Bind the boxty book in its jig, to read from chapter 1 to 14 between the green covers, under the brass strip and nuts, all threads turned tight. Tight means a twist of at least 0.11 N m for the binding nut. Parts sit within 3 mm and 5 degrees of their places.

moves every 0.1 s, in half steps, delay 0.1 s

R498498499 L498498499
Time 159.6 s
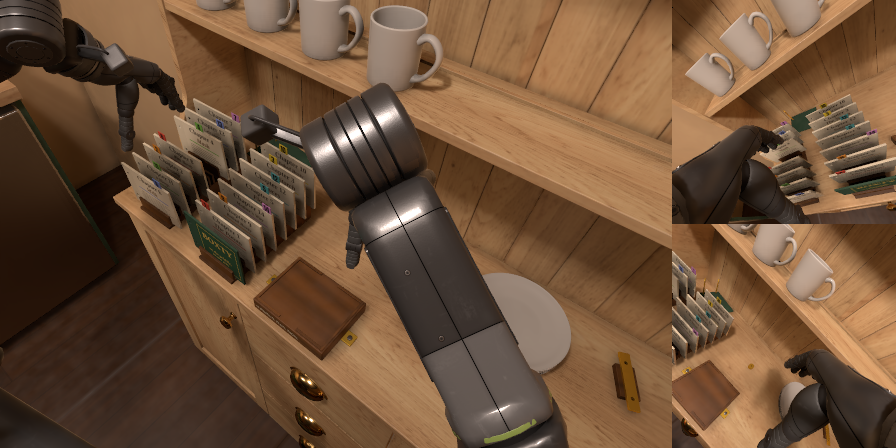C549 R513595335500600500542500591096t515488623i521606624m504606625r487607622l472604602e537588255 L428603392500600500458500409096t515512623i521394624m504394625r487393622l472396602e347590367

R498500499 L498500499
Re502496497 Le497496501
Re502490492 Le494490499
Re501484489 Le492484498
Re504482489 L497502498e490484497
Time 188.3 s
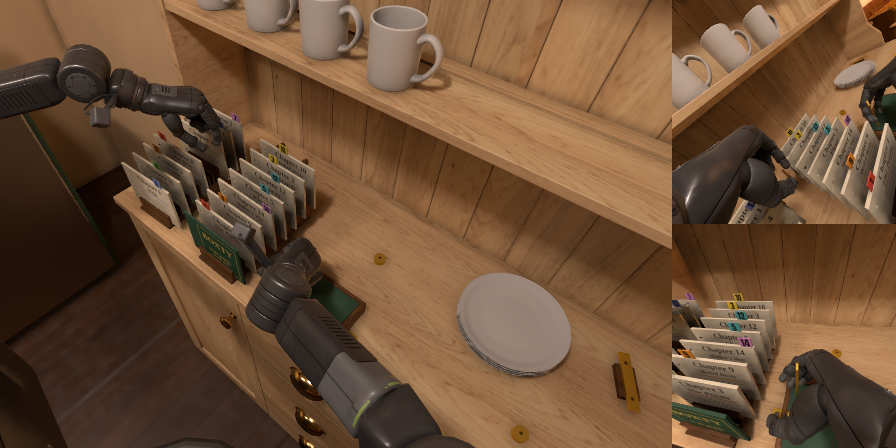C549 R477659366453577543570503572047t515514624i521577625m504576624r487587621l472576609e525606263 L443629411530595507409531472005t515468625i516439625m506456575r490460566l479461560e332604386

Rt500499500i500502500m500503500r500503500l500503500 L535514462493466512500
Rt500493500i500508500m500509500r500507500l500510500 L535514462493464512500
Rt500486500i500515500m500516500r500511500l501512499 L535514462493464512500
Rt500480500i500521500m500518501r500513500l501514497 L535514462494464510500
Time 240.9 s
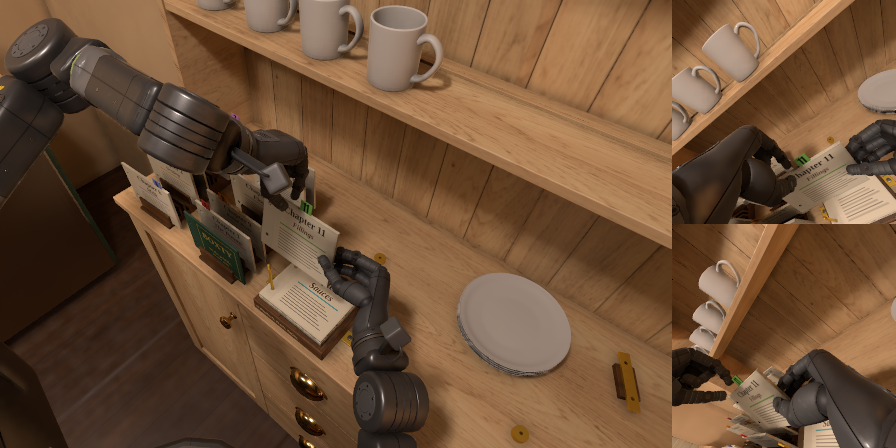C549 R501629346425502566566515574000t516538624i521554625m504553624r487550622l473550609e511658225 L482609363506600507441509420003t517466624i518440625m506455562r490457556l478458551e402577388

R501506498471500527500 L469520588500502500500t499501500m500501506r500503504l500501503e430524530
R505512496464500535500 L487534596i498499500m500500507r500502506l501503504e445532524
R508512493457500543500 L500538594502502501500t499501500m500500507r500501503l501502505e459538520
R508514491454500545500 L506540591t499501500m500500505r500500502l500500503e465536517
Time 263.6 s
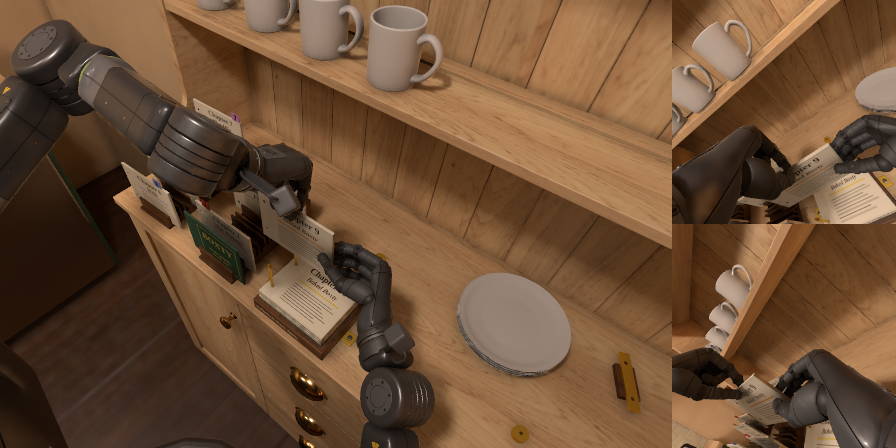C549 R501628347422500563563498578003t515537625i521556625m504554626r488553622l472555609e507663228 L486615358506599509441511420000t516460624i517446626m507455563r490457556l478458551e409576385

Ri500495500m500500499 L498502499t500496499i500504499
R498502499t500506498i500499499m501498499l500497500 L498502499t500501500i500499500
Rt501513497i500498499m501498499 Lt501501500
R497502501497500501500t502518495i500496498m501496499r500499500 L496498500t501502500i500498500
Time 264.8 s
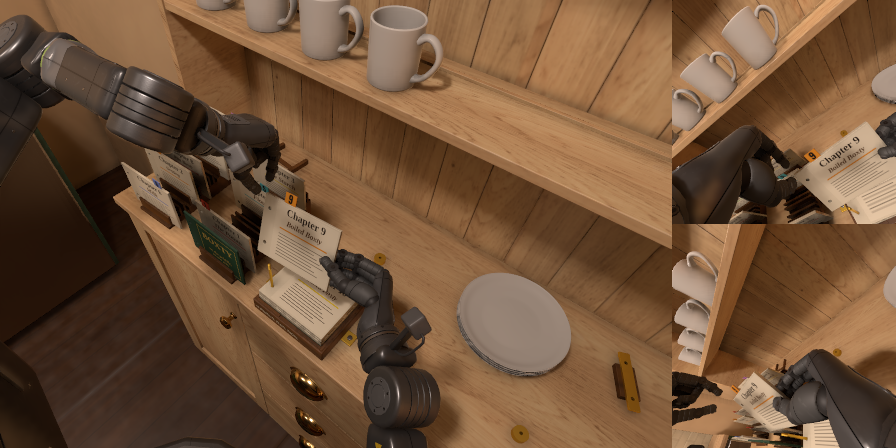C549 R501631346422498563559533574000t516539625i521555625m504552625r487551621l473550609e513656226 L470611373507599509441511420005t515468625i515438626m507457570r490460562l479461557e385580393

R507514492453500542500 L429534572r500500502l500500502e399542516
R508516491450500543500 L429532572m499499502r500500502e397540508
R505520491450498543500 L427532571r500500502
R505518491452498544500 L427532571498500499500r500499501
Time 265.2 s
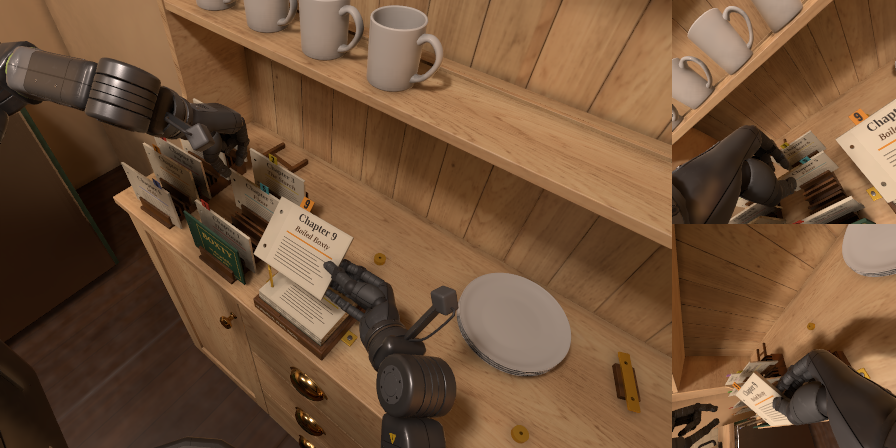C549 R503634345423496564543572555000t516538625i521555625m504552625r487551621l473550609e518650228 L455619388506599508441510420005t515468625i516439625m506457573r490460565l478461560e364589395

R503522490453500542500 L428532574m500500501
R505522491455500539500 L429532572499500502500
R505520491461500536500 L428532574
R504516493468498528500 L428532574
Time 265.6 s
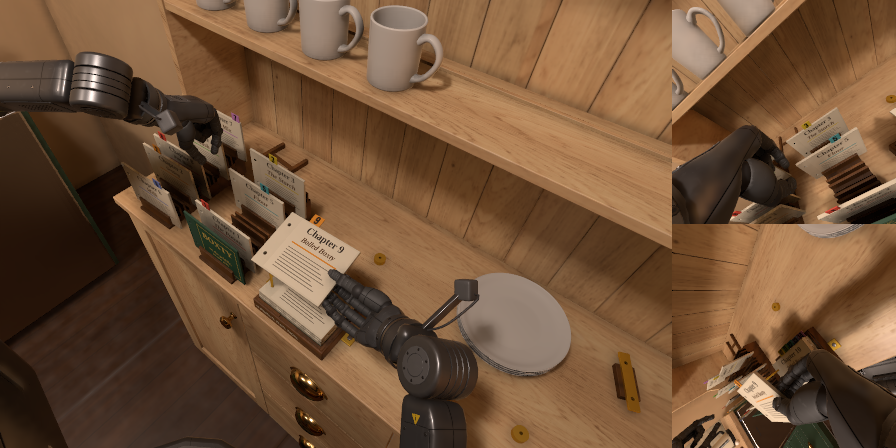C549 R504639343425495566517595527000t516538625i521554625m504552625r487551621l473550609e520646232 L441626404505600507441509420005t515468625i516438625m506457574r490460566l478461560e344597392

R501510494477498519500t500516494i499492497m500495498 L429532572
R502504497486500513500 L430532571
L436528565
R501500498499500502500 L445524556
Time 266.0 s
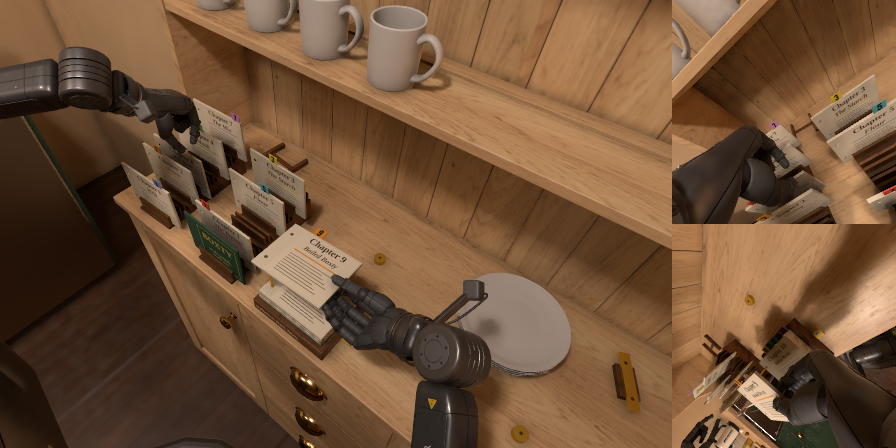C549 R505642343425494566504599513000t515538625i520554625m503552625r487551621l473550609e521644234 L426633420505600507441509420005t515468625i516438625m506457574r490460566l478461560e331602385

L457518543500500500500
L468514532
L483508518
R500498496
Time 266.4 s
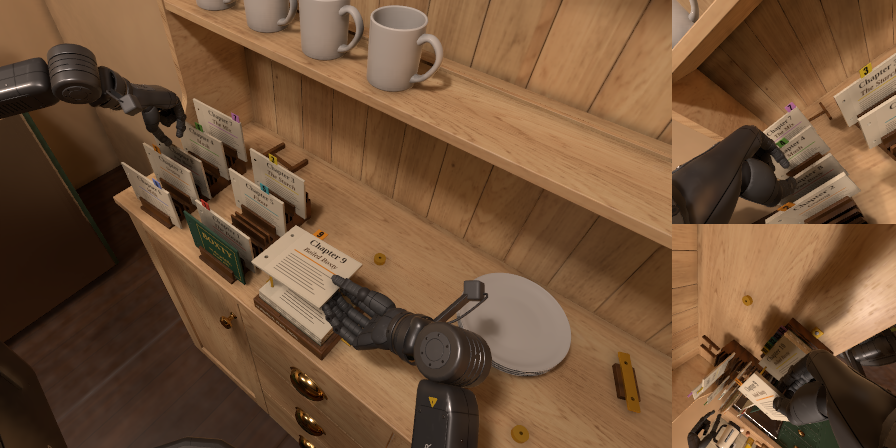C549 R505642343425494566504599513000t515538625i520554625m503552625r487551621l473550609e521644235 L417637429505600507441508420005t515468625i516438625m506457574r490460566l478461560e326603382

hold
hold
hold
hold
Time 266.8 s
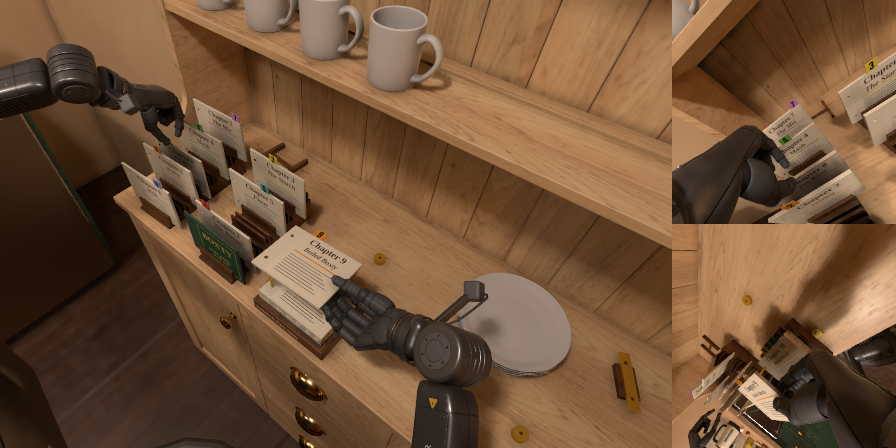C549 R505642342425494566504599513000t515538625i520554625m503552625r487551621l473550609e521644234 L417638429505600507441509420005t515468625i516438625m506457574r490460566l478461560e326603382

R501498498 L502496497
R504498498 L503496495
L503496495
hold
hold
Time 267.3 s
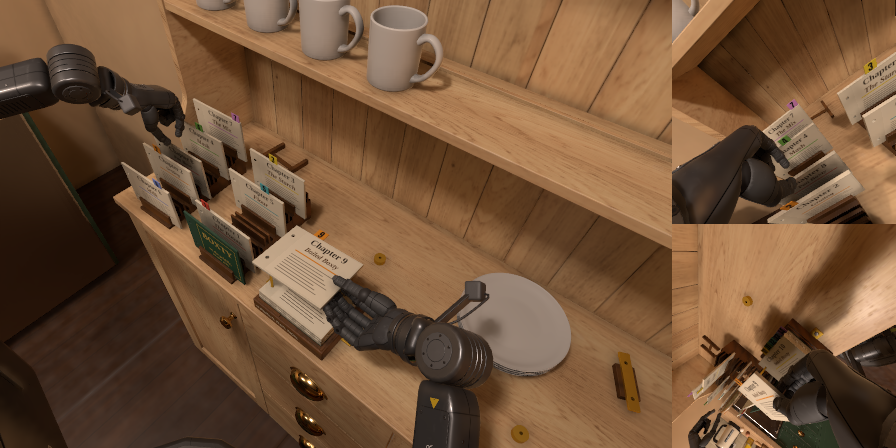C549 R505642343425494566504599513000t515538625i520554625m503552625r487551621l473550609e521644234 L418637429505600507441509420005t515468625i516438625m506457574r490460566l478461560e326603382

R503504495503500499500 L501512498
R504512493506500497500 L503528499
R501516494 L503536499
R500516496 L503532499
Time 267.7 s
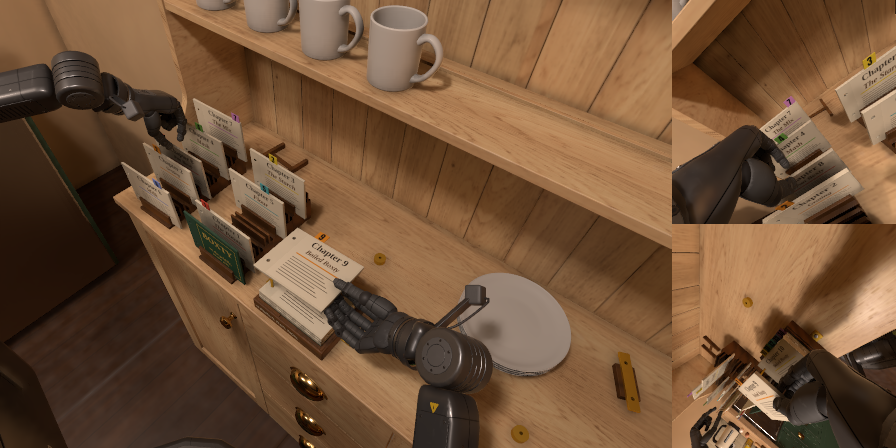C549 R505644342425494566506599515000t515538625i520554625m503552625r487551621l473550609e520646233 L418642429505600507441509420005t515468625i516438625m506457574r490460566l478461560e326604382

R499516497 L501520498
R501518498t500515495i500492497m501494497 Lt500496499i500502500
R498516499 Lt500494499i500504500
R499514497 Lt500494500
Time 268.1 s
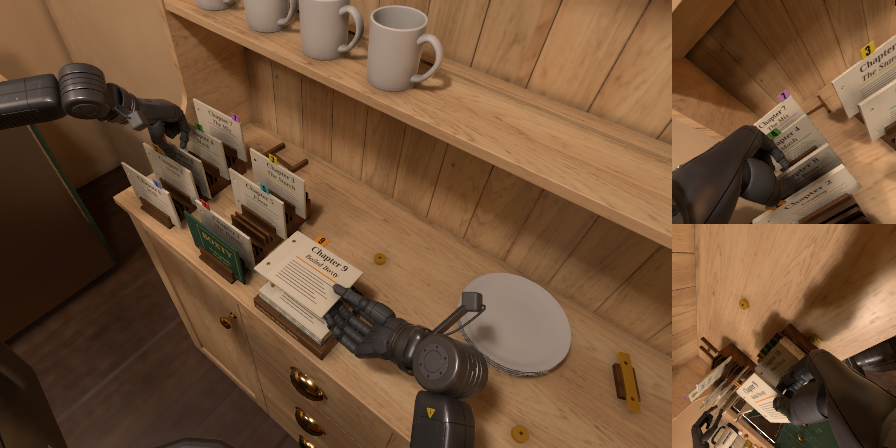C549 R505648342425494566505599516000t515538625i521554625m504552625r487551621l473550609e519647232 L418645429505600507441509420001t515465624i516440625m506457574r490460566l478461560e326604382

R499510497 Li500504500
R501504498 Lt500497500i500504500
Lt500495500i500504500
Lt500499500i500501500
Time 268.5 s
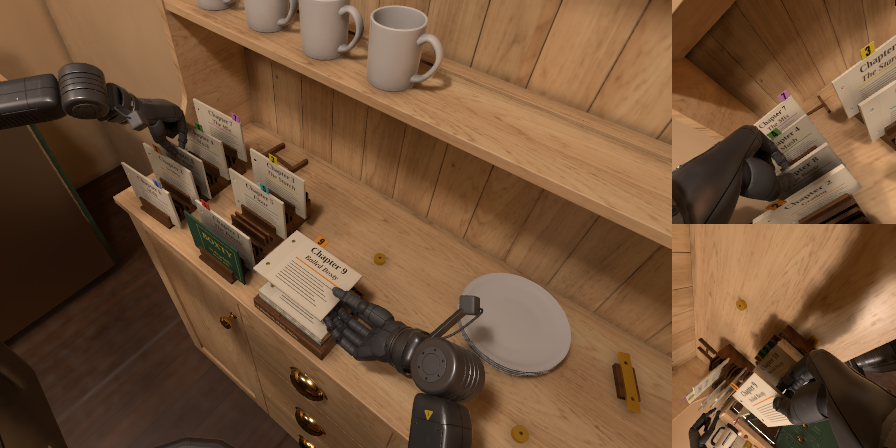C549 R505649342425494566505599516000t515538625i521554625m504552625r487551621l473550609e519648232 L418645429505600507441509420000t515461625i516443626m506457574r490460566l478461560e326604382

Lt501494498i501505498m500500499r500500499l501500499
Lt501489495i502511495m500500497r500500497l501500497
R501496498 Lt501486494i502514494
R501486498 Li502513495m500500497r500500497
R499474497 Lm500500497r500500497l501499497
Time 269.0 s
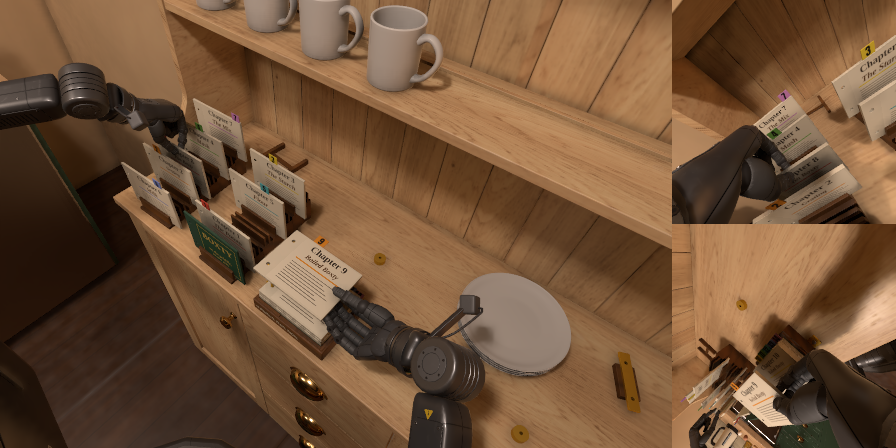C549 R505648342425494566505599516000t515538625i521554625m504552625r487551621l473550609e519647233 L418645429505600507441509420000t515460624i516445625m506457571r490460563l479461557e326604382

R500468496 Lm500500497
R500468496 Lm500500497r500500497
R502480497 Lm500500497r500500497l500500498
hold
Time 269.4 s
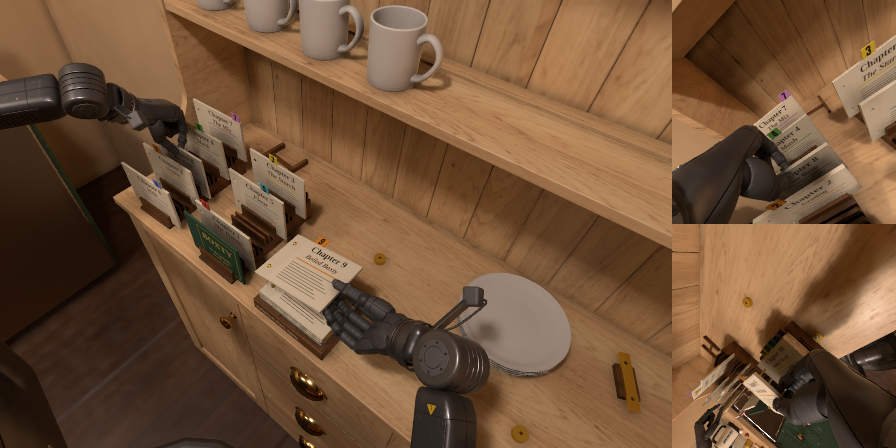C549 R505643342425494566506599515001t515538625i521554625m504552625r487551621l473550609e520645233 L418645429505600507441509420000t515459624i516445625m506456568r490460560l479460554e326604382

Lm500500497r500499497l500500498
hold
R499500497 L501494498m500500497l500499498
R498514499 L501476498
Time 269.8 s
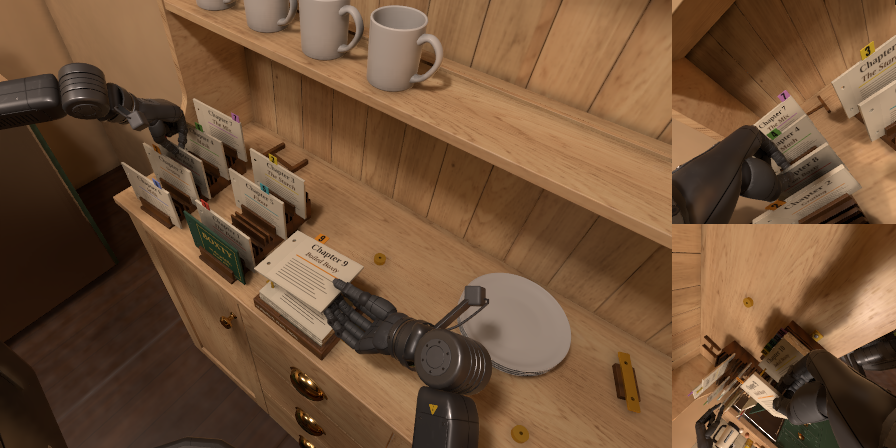C549 R505643342425494566506599515000t515538625i521554625m504552625r487551621l473550609e520645233 L418645429505600507441509420000t515459624i516445625m506456565r490459557l479460552e326604382

R500530500502502501500 L499456497m500499498r499499499
R500542500 L499434497
R501546498 L501416498
R500544500 L501398498r500498499l500499500
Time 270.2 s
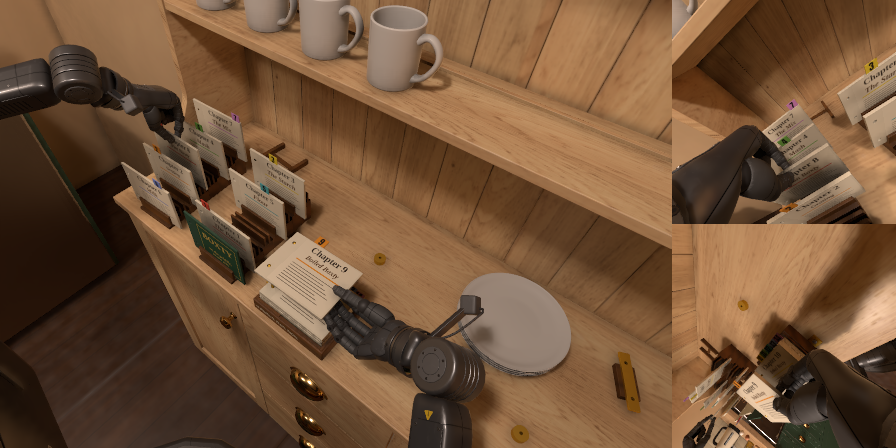C549 R505651342426493567505599516000t515538625i521554625m504552625r487551621l473550609e518649232 L418633429505600507441509420000t515459624i516445625m506455563r490458556l478459551e327603383

R500538500t500512496i500495498m501496498 L502392497e524480514
R501522498t500504499i500498499m500499499 L510392487e531472518
R502508497t500499500i500501500m500501500r500501500e497508498 L521402475e538468522
R502500497t500499500i500501500r500502500l500502500 L544442451
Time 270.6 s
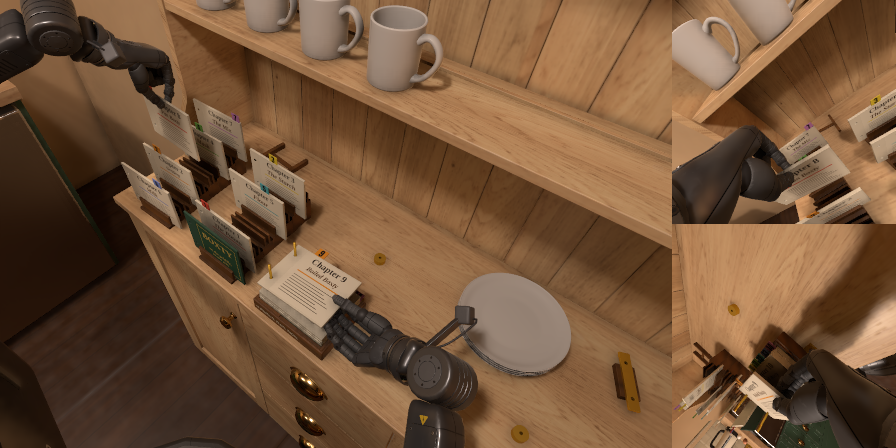C549 R505656342426493567505599516002t515537625i521555625m504553625r487551621l473550609e517650232 L420612427506600507441509420000t515459624i516445625m506455563r490457556l478458551e333598386

R504500493t500498500i500502500m500502500r500503500l500503500 L567478430
R511500488t500498499i500503500m500504500r500503500l500504500 L579498418
R520504481i500502500m500502500l500502500 L580504416
R525498475504500498500t500494500i500506500m500508500r500508501l500509500 L580502416
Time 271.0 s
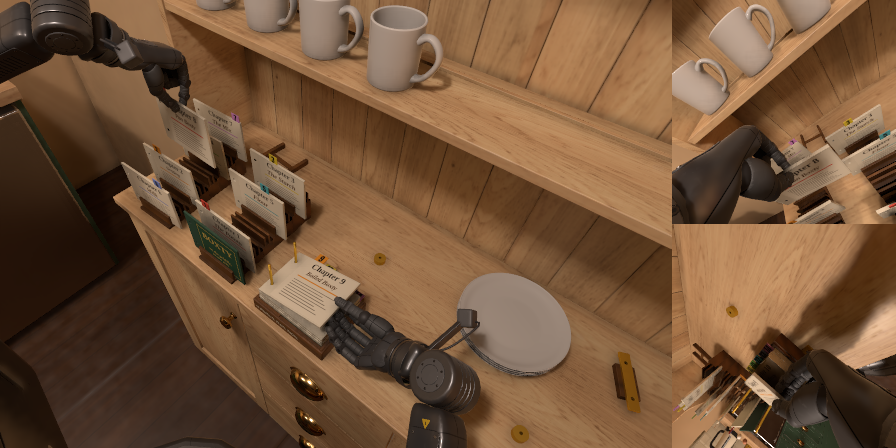C549 R507657341426493567505599516007t515534625i521558625m504556625r487554621l473553609e517651230 L435610412505600507441509420000t515459624i516445625m506455563r490457556l478458551e344594391

R525490475508500493500t500494500i500507500m500508500r500510501l500513500 L577502417e572468520
R516480484518500485500t500496500 L577502417
R504472493524500477500i500502500 L577502417
R497464501533500470500 L577504417
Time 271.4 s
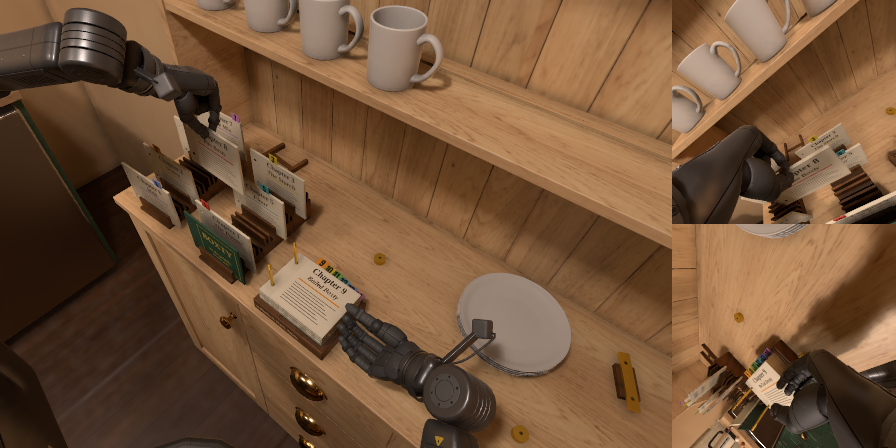C549 R511654337425493566515595527020t515529625i521565625m504564625r487564622l473566609e517650226 L451611395505600507441509420000t515459624i516445625m506455563r490457556l478458551e361587395

R493460505539500464500 L577502417501500498500t502487496
R492456507543502460500 L576502419e602468494
R492452507546502459500 L576502419e606464484
R492450507546500459500 L574502418
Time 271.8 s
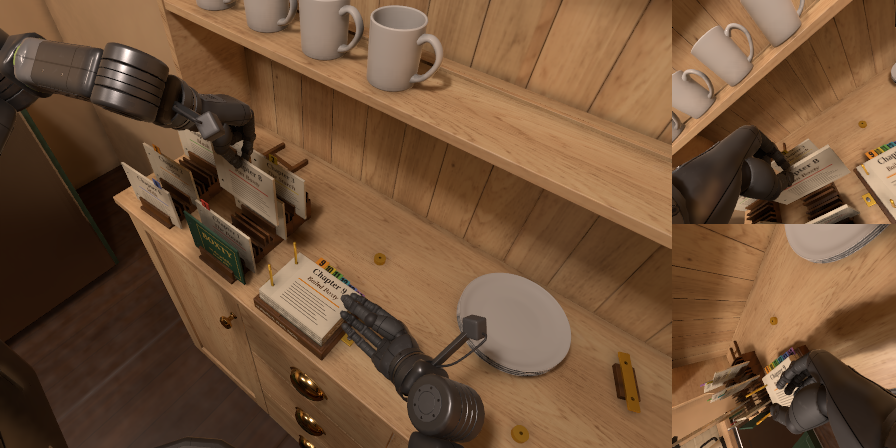C549 R510645339424495565539576552019t515529625i521564625m504564625r487564622l473566609e515653222 L467612378506600508441509420000t515459624i516445625m506455563r490457556l478458551e383581394

R490452506547500458500 L574502418
R490452506547500458500 L567502426
R490452506547500458500 L560500435501500498500
R489454507543500460500 L546500448
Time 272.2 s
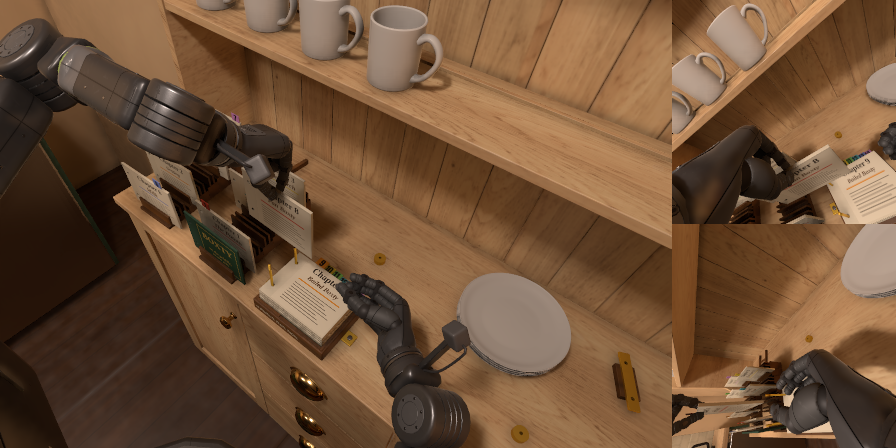C549 R508636340422497563557539572019t515529625i521564625m504564625r487564622l473566609e511657222 L482613363506600508441510420000t515459624i516445625m506455563r490457556l478458551e403578388

R489458507540500465500 L533500461
R492466507532500472500 L519500479
R493474505523500479500
R494482503518500485500
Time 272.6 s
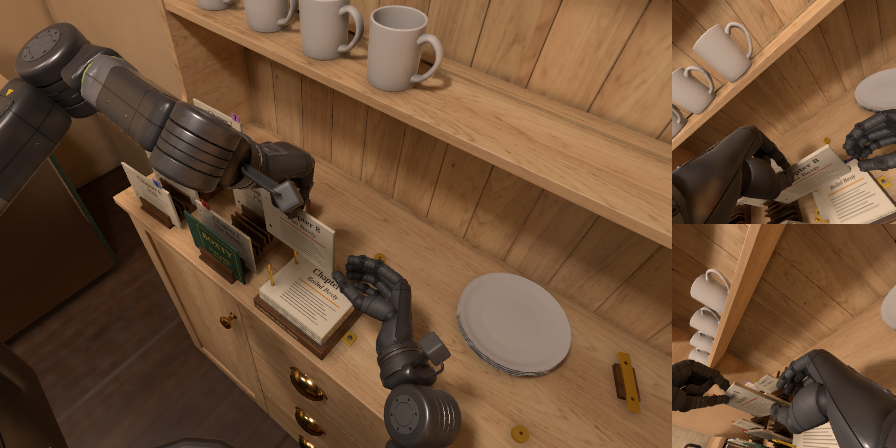C549 R507629342422499562562508578019t515529625i521564625m504564625r487564622l473566609e508661225 L487613357506599508441510420000t515459624i516445625m506455563r490457556l478458551e410577385

R495484502514502487500
hold
R497494501504500498500
hold
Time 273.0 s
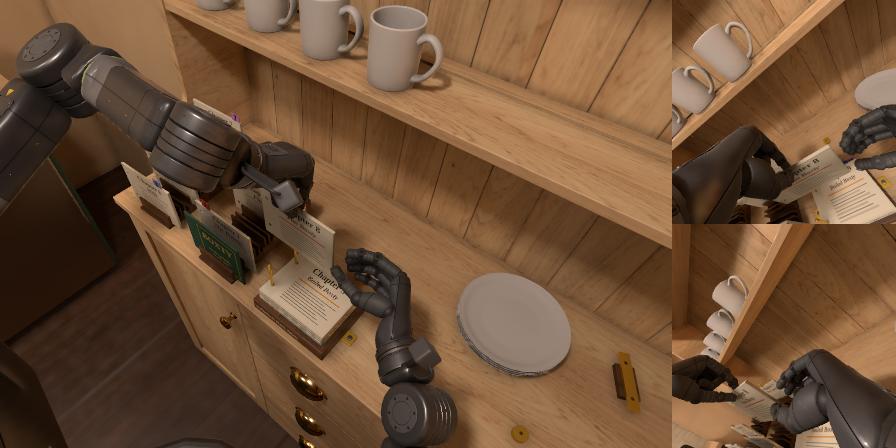C549 R507627342422500563563500578019t515529625i521564625m504564625r487564622l473566609e506663226 L487613357506599508441510420000t515459624i516445625m506455563r490457556l478458551e410577385

hold
hold
R497498498
L496496500
L493498501e494490499
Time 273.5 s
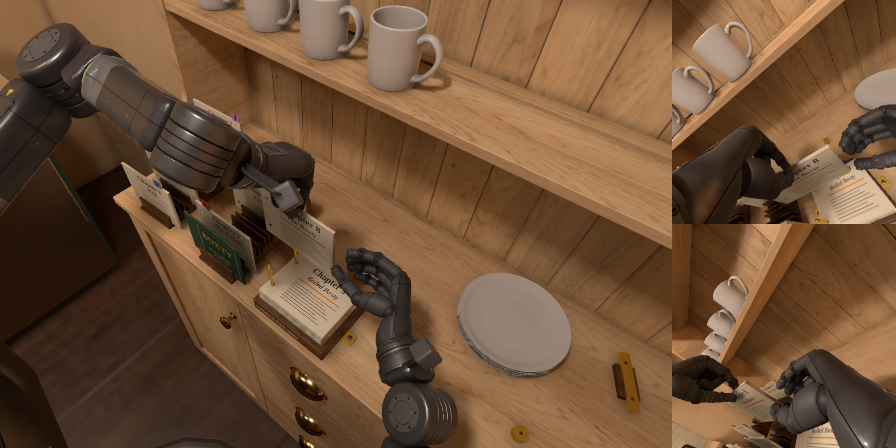C549 R507627342422499563563500578019t515529625i521564625m504564625r487564622l473566609e506663226 L487613357506599508441510420000t515459624i516445625m506455563r490457556l478458551e410577385

Le494490499
L495496502
hold
Lt503487495
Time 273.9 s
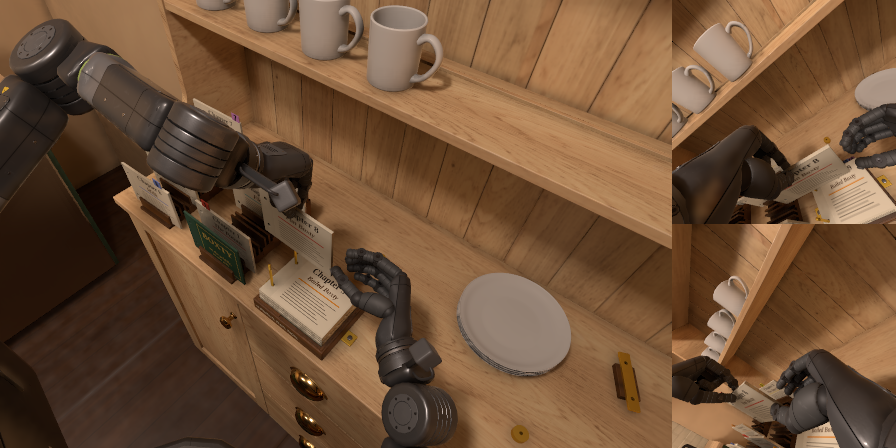C549 R507627342422499563563500578019t515529625i521564625m504564625r487564622l473566609e506663226 L486613358506599508441510420000t515459624i516445625m506455563r490457556l478458551e409576385

R494498503
R481498512
R470496520501502498500
R466496524
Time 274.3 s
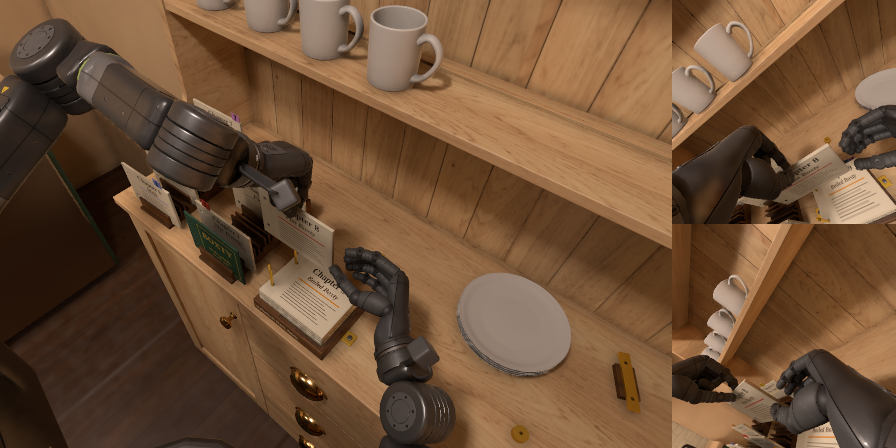C549 R505627344422499563563500578019t515529625i521564625m504564625r487564622l473566609e506663227 L487613358506599508441510420000t515459624i516445625m506455563r490457556l478458551e409576385

R469496522501502498500t500506500i500496500m500496500r500496500l500496500
R481498512t500507500i500495500m500495500r500495500l500495500 L498500499
R495502502i500495500m500495500r500495500 L498502499
R499504497t500506500i500495500m500495500r500495500l500495500 L498502499
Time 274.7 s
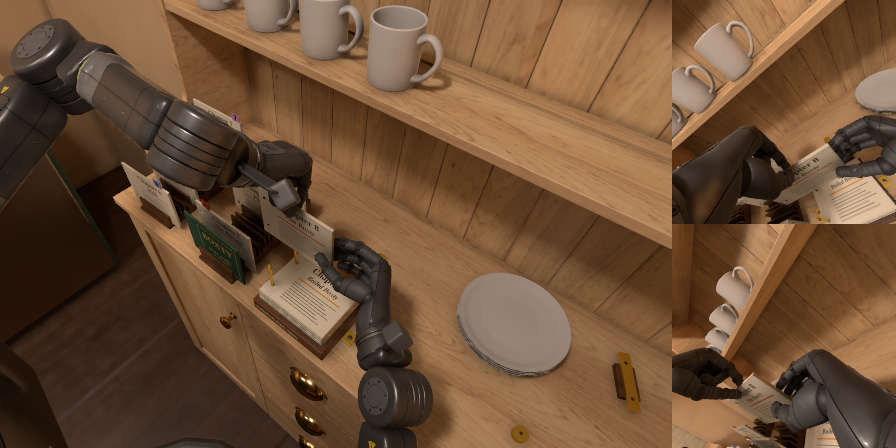C549 R500627347423500564564499577010t515535625i521560625m504560625r487560622l473562609e506664229 L486613358506599508441510420000t515459624i516445625m506455563r490457556l478458551e409576385

Rt500505500i500495500m500495500r500495500l500495500 L498502499
R498502499t500505500i500495500m500495500r500495500l500495500
Rt500502500i500494500m500494500r500495500l500495500 L498500499
R497502501t500506498i500498499m500499499r500495500l500495500 L498500499
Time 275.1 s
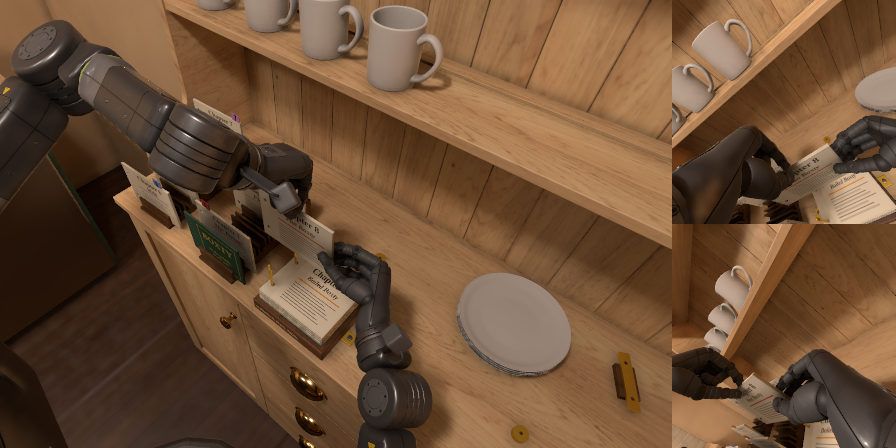C549 R500628347423500564564499577002t515538625i521556626m504555626r487555622l473557609e505664229 L487614358506599508441510420000t515459624i516445625m506455563r490457556l478458551e409577385

Rt501512496i500496498m501499499 L498502499t501492497i501508497
R496500500t502519493i499495497m501499498 L498502499t500499500i500501500
R498500499i499493497m500497498r501497499 L497502501t500501500i500499500
R498502499t501516494i499491497m500496498l500499500 L496502500t500502500i500499500
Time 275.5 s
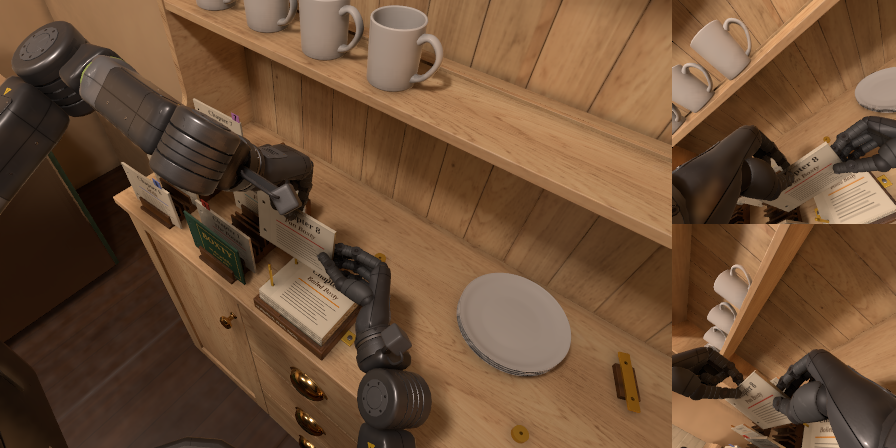C549 R500629347423500564564499577000t516540625i521556626m504555625r487553623l473552609e505664229 L487615358506599508441510420000t515460624i516443626m506455563r490457556l478458551e409577385

R498502499497500501500i500490496r501496498 L497494498t500502500i500499500
R498500499492500507500r500497499 L497474498t500503500i500498500
R499498497489500512500 L486462508t500504500i499496499
R500500496484500516500 L459464532m500500501
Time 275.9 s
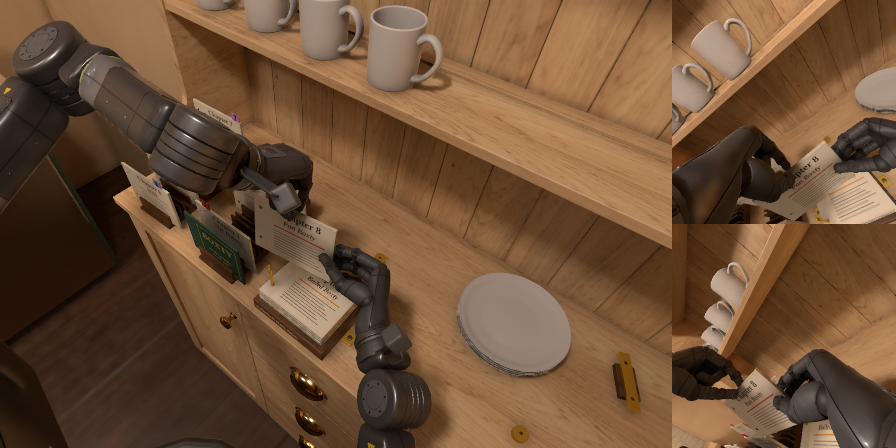C549 R501629347423500564564503577000t516540624i521556626m504554625r487551622l473551609e506663228 L486612358506599508441510420000t515463624i516441626m506455563r490457556l478458551e408575385

R500502496477500521500 L438478557t500504500i500499500m500499504r500501502l500500503
R502504497472500525500 L433494577i500500501m500500505r500502506l501502505
R502506497467500530500 L439510587m500501508r500502504l501503505
R504510493460500535500 L445520593t500501500r500502506l501502504e411532528
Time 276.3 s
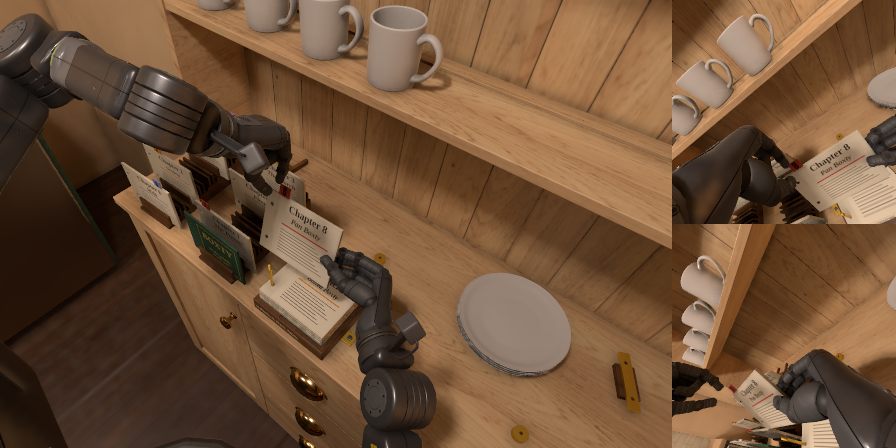C549 R501631346423498564561527574000t516540625i521556626m504554625r487551622l473551609e510659227 L475609370506599508441510420005t515467624i516439626m507455567r490458559l478459555e391579392

R505512491455498539500 L450522591m500500502r500501505l500500503e415532521
R508514491452498544500 L453520591m500500502r500501505l500500502e420532515
R508516491452500544500 L453522591r500500502l500500502e426532509
R508520491450500543500 L455522592r500500501
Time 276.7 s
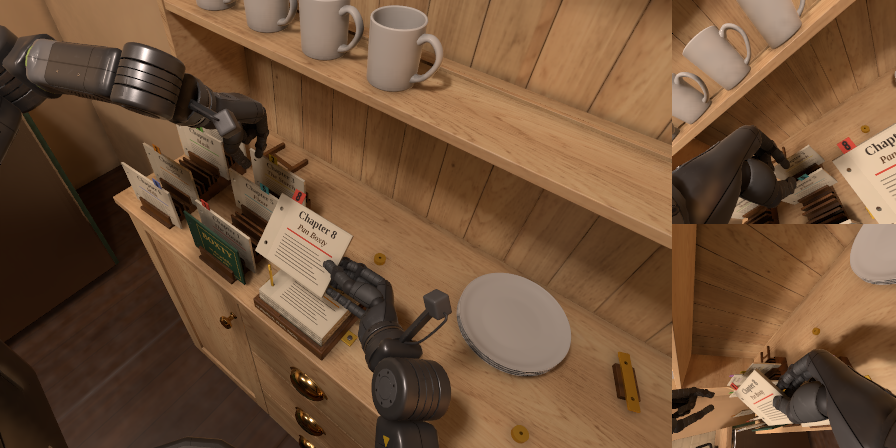C549 R503634345424496564547565560000t516540625i521556626m504554625r487551622l473551609e515652228 L465614390506600508441510420005t515467624i516439626m507456572r490460565l478461558e374586396

R505522491452498544500 L455522592499500502500m500500502
R505520491453498542500 L453520591
R505522491458498538500 L453520591
R505520491462500534500 L452520592
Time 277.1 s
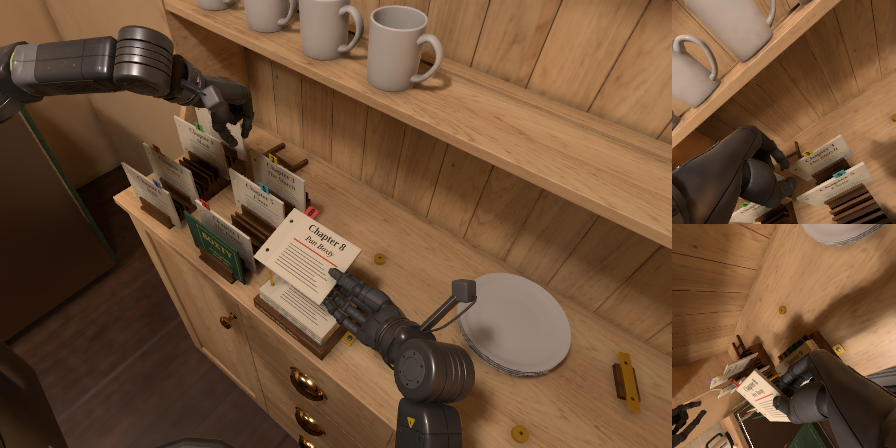C549 R504638343425495565522592532000t516540625i521556625m504554625r487551622l473551609e519648233 L456619409505600507441509420005t515467624i516439626m507456574r490460566l478461559e361593396

R502514492471500527500t499515494m500498499r501497499 L453520591e454518492
R503508495481500517500 L454520589e461512492
R502504497490498510500 L456520590e467514493
R499502497 L456522590e473516494
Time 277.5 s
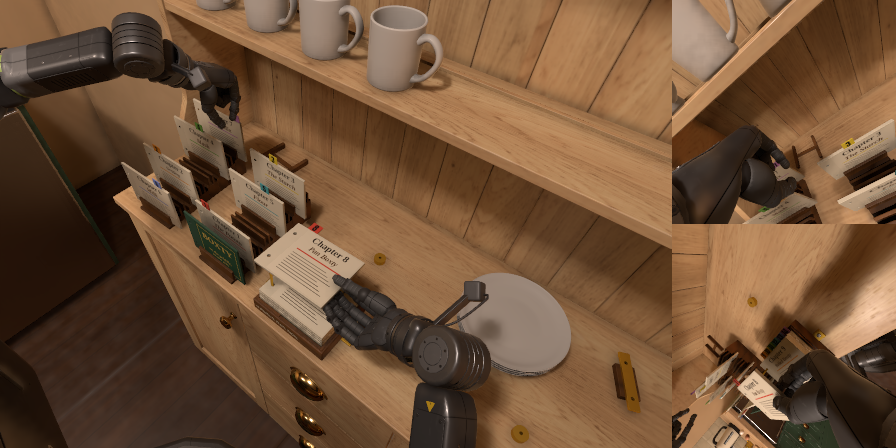C549 R505642342425495566506599514000t516540625i521556625m504554625r488550622l473551609e520646235 L447624429505600507441509420005t515467624i516439626m507456574r490460566l478461559e352596394

R499498497499500502500 L458520586e484512496
R499498497 L461516577e488508498
L467514562
L474510550
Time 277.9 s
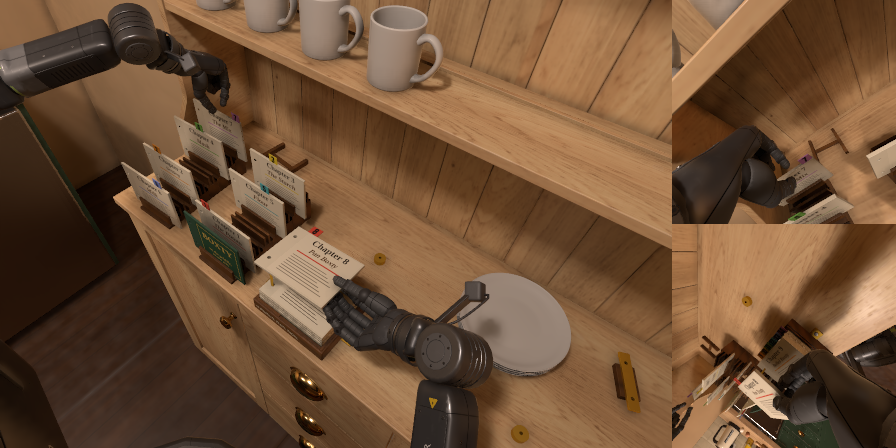C549 R505642343425495566504599513000t516539625i521556625m504554625r488550622l473551609e520646235 L438628447505600507441509420005t515467624i516439626m507456574r490460566l478461559e350598394

L482506536
L490500517
hold
hold
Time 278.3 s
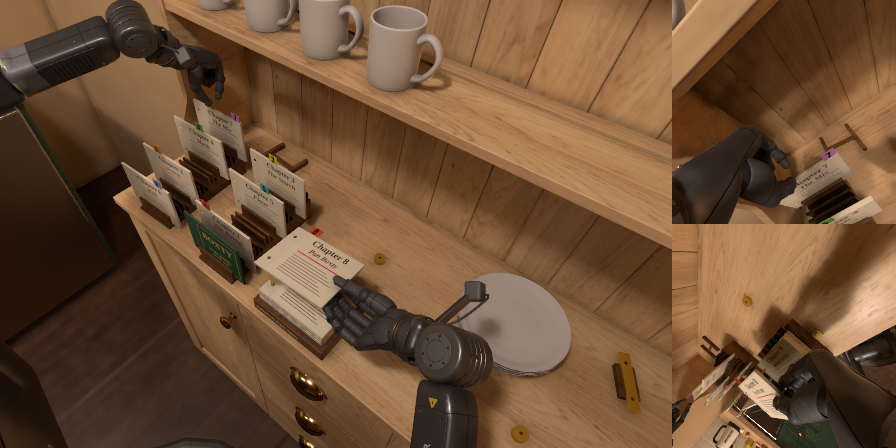C549 R505642343425495566504599513000t516539625i521556625m504554625r488550622l473551609e520646235 L435630454505600507441509420005t515467624i516439626m507456574r490460566l478461559e350599394

hold
hold
hold
Rm500499500r500497498 L503496495
hold
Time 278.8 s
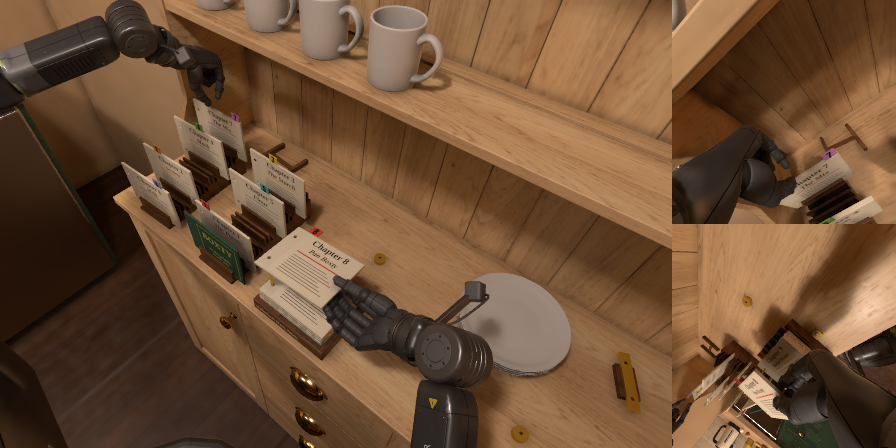C549 R505642343425495566504599513000t516539625i521556625m504554625r488550622l473551609e520646235 L435630454505600507441509420005t515467624i516439626m507456574r490460566l478461559e350599394

hold
hold
R500500496504500500500 L500514496
R501504494508500498500 L500530496
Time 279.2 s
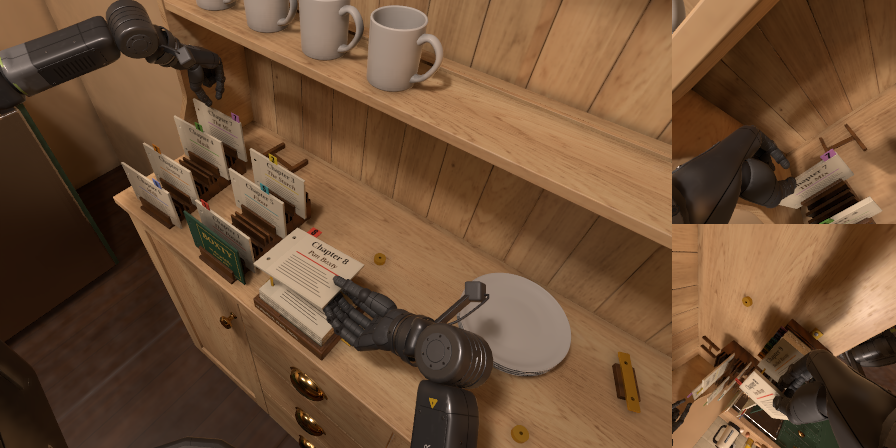C549 R505642343425495566504599513000t516539625i521556625m504554625r487550621l473551609e520646235 L435630453505600507441509420005t515467624i516439626m507456574r490460566l478461559e350599394

R499506493508500498500 L500538496499500502500
R499506493508500498500 L502534497
R500510496 L502520497
R500514496 Lt500498500i500504500
